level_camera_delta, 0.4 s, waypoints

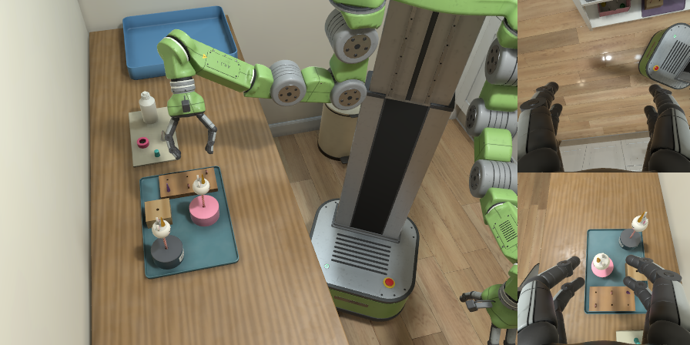R -166 867 818, 12 82 -55, -97 -1 -22, 66, tips 19 -42 147, 18 40 147, -18 39 147, -18 -39 147. L 531 1065 433, -5 100 -1, -5 1 100, 126, tips 18 74 147, 18 -74 147, -18 -74 147, -18 74 147. Base. Camera 1106, 0 76 65, 100 0 0

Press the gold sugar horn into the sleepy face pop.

R491490515499500500504t500499500i500503500m500504500r500496500 L500500500 B500500500
